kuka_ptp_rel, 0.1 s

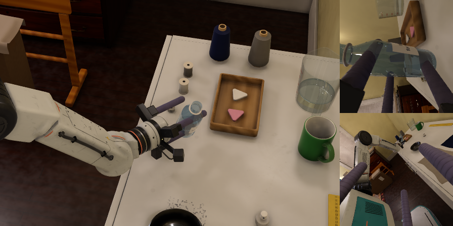R joints 130 84 81 138 142 39 -52, 407 -78 371, 23 96 -19, 97 -20 13, 116. L joints 134 28 -31 96 -3 58 -97, 628 793 97, 62 77 -15, 4 -22 -97, 76. Torso joints 650. Camera 736 -52 1068, -13 65 -75, 98 20 1

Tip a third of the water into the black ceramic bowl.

L: PTP_REL {A1 -0.14, A2 1.22, A3 0.69, A4 -1.84, A5 2.30, A6 -1.59, A7 0.79}
L: GRIP(68.4)
